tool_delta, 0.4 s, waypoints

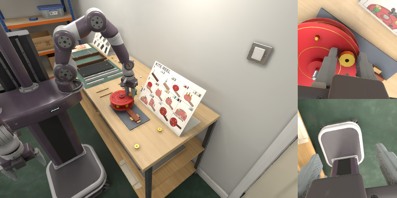R -493 656 334, 0 100 0, -80 0 -60, 94. L -118 654 844, 0 100 0, 88 0 -48, 35. Base. Camera 755, 0 64 77, 100 0 0

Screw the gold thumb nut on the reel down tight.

R501500500500500500500 L499500500500500396500 B500500500
